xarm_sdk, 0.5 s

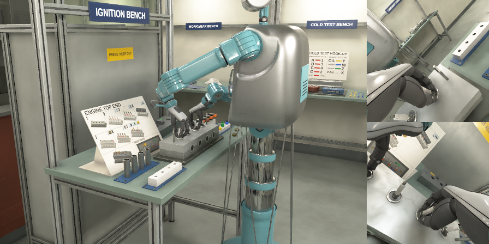R 364 -26 106, 0 0 -100, 99 -11 0, 8, tips 13 33 124, 24 62 125, 6 51 124. L 366 149 107, 1 0 -100, 99 -13 0, 13, tips 14 -32 125, 24 -58 126, 6 -62 126. Base. Camera -393 1513 572, 46 -85 -25, -88 -47 0
right.set_servo_cartesian([363.5, -25.9, 105.6, -180.0, 0.2, 83.7])
right.set_gripper_position(74)
right.move_thumb(13.0, 33.3, 124.1)
right.move_index(24.3, 62.2, 125.2)
right.move_middle(5.6, 51.1, 124.2)
left.set_servo_cartesian([365.7, 149.5, 107.3, 179.7, -0.2, 82.4])
left.set_gripper_position(116)
left.move_thumb(14.3, -31.6, 124.8)
left.move_index(24.0, -57.5, 125.6)
left.move_middle(6.4, -61.9, 125.6)
base.move(0.0, 0.0, 0.0)

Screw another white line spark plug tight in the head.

right.set_servo_cartesian([364.8, -23.5, 105.2, -179.5, 0.0, 146.7])
right.set_gripper_position(198)
right.move_thumb(14.5, 28.7, 124.1)
right.move_index(23.4, 65.6, 125.3)
right.move_middle(6.3, 65.6, 125.5)
left.set_servo_cartesian([363.5, 149.2, 106.5, 179.9, 0.1, 144.4])
left.set_gripper_position(203)
left.move_thumb(15.3, -27.7, 124.8)
left.move_index(24.0, -65.5, 125.6)
left.move_middle(6.5, -65.9, 125.6)
base.move(-0.1, -0.1, 0.0)
